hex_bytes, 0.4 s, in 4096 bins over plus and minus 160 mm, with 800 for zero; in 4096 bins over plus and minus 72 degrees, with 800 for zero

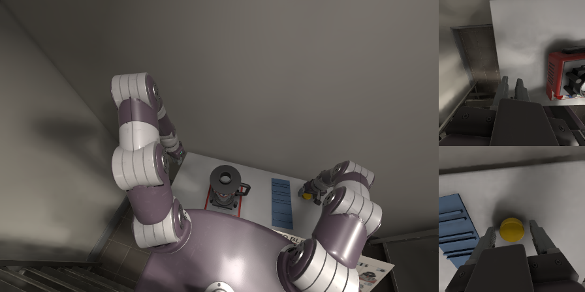R 501 937 333, -1 100 0, 98 1 -18, 72. L -210 714 428, 0 100 0, 87 0 -50, 17. Base. Camera 965, 0 81 59, 100 0 0

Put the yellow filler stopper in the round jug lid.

8017FB80080080080098A800800800800800800D0C800800800
